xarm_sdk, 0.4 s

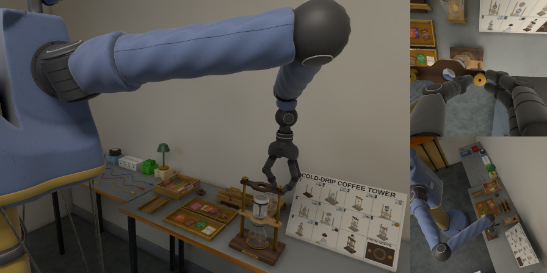R 686 -505 311, 1 0 -100, 18 -98 0, 23, tips 0 -23 176, 15 23 178, -15 24 177. Base. Camera -183 -968 735, 68 69 -25, 71 -70 2
arm.set_servo_cartesian([685.6, -504.8, 311.0, 179.8, -0.4, 10.6])
arm.set_gripper_position(131)
arm.move_thumb(0.0, -22.7, 175.6)
arm.move_index(15.2, 22.9, 177.5)
arm.move_middle(-15.2, 23.5, 177.3)
base.move(0.0, 0.0, 0.0)

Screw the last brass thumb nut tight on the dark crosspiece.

arm.set_servo_cartesian([684.8, -505.4, 310.7, 179.7, -0.4, 26.6])
arm.set_gripper_position(151)
arm.move_thumb(0.0, -26.4, 177.3)
arm.move_index(15.2, 23.9, 178.5)
arm.move_middle(-15.2, 23.5, 178.4)
